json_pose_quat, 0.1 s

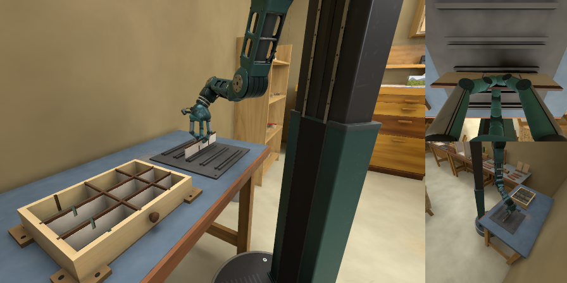R 217 -338 894, 0 0 -100, -96 -27 0, 1, tips 0 -6 150, 6 3 151, -12 7 152. Base. Camera 357 485 1174, -22 -92 -33, -97 23 -1
{"arm": {"position": [0.217, -0.338, 0.894], "rotation": [0.002, -0.797, 0.604, 0.001], "gripper": 0.001, "thumb": [0.000, -0.006, 0.150], "index": [0.006, 0.003, 0.151], "middle": [-0.012, 0.007, 0.152]}, "base": [0.000, 0.000, 0.000]}

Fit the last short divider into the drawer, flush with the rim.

{"arm": {"position": [0.225, -0.338, 0.899], "rotation": [0.006, -0.813, 0.582, -0.005], "gripper": 0.026, "thumb": [0.000, 0.014, 0.137], "index": [-0.023, -0.013, 0.126], "middle": [0.021, -0.012, 0.126]}}
